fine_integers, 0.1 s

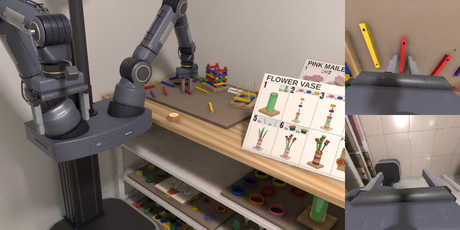R 427 -318 1089, 0 0 -100, 0 -100 0, 110. L -16 609 853, 0 0 -100, -41 -91 0, 28. Base. Camera 1147 -650 1426, -65 65 -39, 70 71 0
42749,-31763,108889,31408,-1,-28,11000,-1626,60936,85259,30700,-6508,13,2828,0,0,0

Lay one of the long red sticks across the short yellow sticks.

42748,-31780,108886,31414,0,-16,11000,-1630,60936,85259,30711,-6509,24,928,1,-2,0
